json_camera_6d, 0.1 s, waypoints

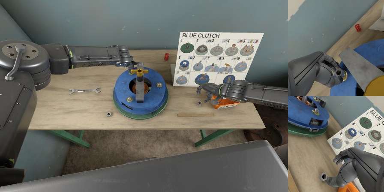R 309 3 658, 0 53 85, -34 -80 49, 43, tips 12 11 104, 20 67 105, 6 67 106, -8 34 56, -18 33 50. L -74 -149 701, 0 52 85, -5 85 -52, 15, tips 12 -24 104, 20 -53 106, 5 -51 105, -8 -33 54, -18 -33 48. Base. Camera 1454, 0 -52 -85
{"right": {"position": [0.309, 0.003, 0.658], "rotation": [-0.939, 0.293, -0.178, -0.343, -0.799, 0.494], "gripper": 0.043, "thumb": [0.012, 0.011, 0.104], "index": [0.020, 0.067, 0.105], "middle": [0.006, 0.067, 0.106], "ring": [-0.008, 0.034, 0.056], "little": [-0.018, 0.033, 0.050]}, "left": {"position": [-0.074, -0.149, 0.701], "rotation": [0.999, 0.037, -0.029, -0.047, 0.850, -0.524], "gripper": 0.015, "thumb": [0.012, -0.024, 0.104], "index": [0.020, -0.053, 0.106], "middle": [0.005, -0.051, 0.105], "ring": [-0.008, -0.033, 0.054], "little": [-0.018, -0.033, 0.048]}, "base": [0.000, 0.000, 0.000]}

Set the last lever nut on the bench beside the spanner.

{"right": {"position": [0.308, 0.003, 0.658], "rotation": [-0.940, 0.294, -0.174, -0.342, -0.800, 0.494], "gripper": 0.043, "thumb": [0.013, 0.010, 0.104], "index": [0.020, 0.067, 0.105], "middle": [0.006, 0.068, 0.106], "ring": [-0.008, 0.034, 0.056], "little": [-0.018, 0.033, 0.049]}, "left": {"position": [-0.103, -0.158, 0.674], "rotation": [0.999, 0.038, -0.029, -0.048, 0.850, -0.524], "gripper": 0.001, "thumb": [0.014, -0.035, 0.102], "index": [0.019, -0.046, 0.104], "middle": [0.005, -0.049, 0.104], "ring": [-0.008, -0.033, 0.051], "little": [-0.018, -0.033, 0.046]}, "base": [0.000, 0.000, 0.000]}
